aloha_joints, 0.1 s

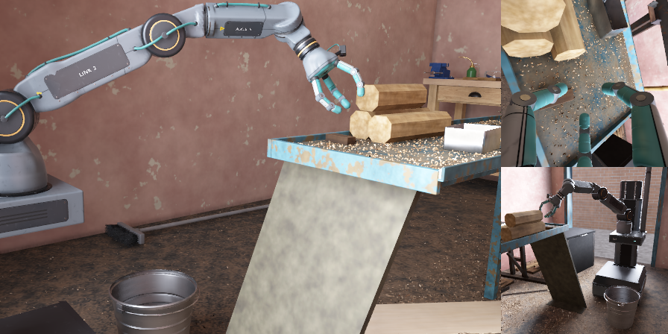R joints 26 56 32 -47 70 94, 729 -431 883, 30 -58 -75, -70 -67 24, 60, tips 0 -38 147, 33 19 147, -33 19 147. Torso joints 274. Camera -293 -1243 970, 64 74 -20, 76 -65 3
[0.447, 0.976, 0.567, -0.816, 1.226, 1.635, 0.42, 0.000, -0.038, 0.147, 0.033, 0.019, 0.147, -0.033, 0.019, 0.147, 0.274]

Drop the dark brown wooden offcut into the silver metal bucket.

[0.448, 0.975, 0.563, -0.816, 1.231, 1.630, 0.43, 0.000, -0.038, 0.147, 0.033, 0.020, 0.147, -0.033, 0.019, 0.147, 0.274]
